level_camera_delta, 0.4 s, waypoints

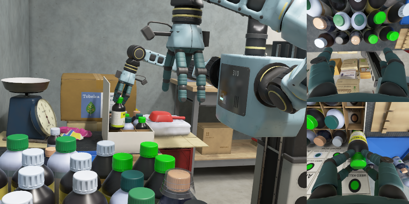R -136 247 1375, -29 95 -8, 25 -1 -97, 12, tips 19 -14 130, 19 15 130, -19 14 130, -19 -13 130. L 64 89 652, 0 100 0, -21 0 98, 112, tips 19 66 131, 19 -66 131, -19 -66 131, -19 66 131. Base. Camera 1226, 1 18 98, 100 -6 0

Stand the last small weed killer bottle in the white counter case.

R492503513501500500488t499507497i500486494m500486494r500513494 L500500500 B500500500
